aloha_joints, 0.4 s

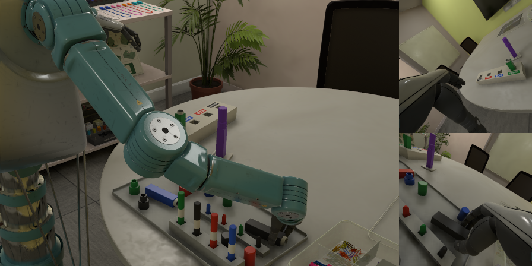R joints 7 56 -7 53 108 -54 -60, 380 -547 26, -6 25 -97, 97 23 0, 35, tips 15 22 124, 21 72 125, 4 72 125. L joints 37 71 -45 123 52 -39 23, 471 253 234, 23 -13 -97, -83 50 -26, 96, tips 15 12 123, 21 -106 124, 4 -106 125. Torso joints 351. Base. Camera -359 -1131 747, 58 68 -45, 77 -64 2
[0.643, 1.245, -0.788, 2.141, 0.912, -0.673, 0.393, 1.00, 0.015, 0.012, 0.123, 0.021, -0.106, 0.124, 0.004, -0.106, 0.125, 0.116, 0.982, -0.116, 0.929, 1.880, -0.946, -1.040, 0.36, 0.015, 0.022, 0.124, 0.021, 0.072, 0.125, 0.004, 0.072, 0.125, 0.351, 0.000, 0.000, 0.000]

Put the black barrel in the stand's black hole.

[0.643, 1.245, -0.788, 2.141, 0.913, -0.673, 0.393, 1.00, 0.015, 0.012, 0.123, 0.021, -0.106, 0.124, 0.004, -0.106, 0.125, 0.117, 0.981, -0.116, 0.927, 1.878, -0.944, -1.040, 0.26, 0.016, 0.027, 0.124, 0.021, 0.068, 0.125, 0.004, 0.067, 0.125, 0.351, 0.000, 0.000, 0.000]
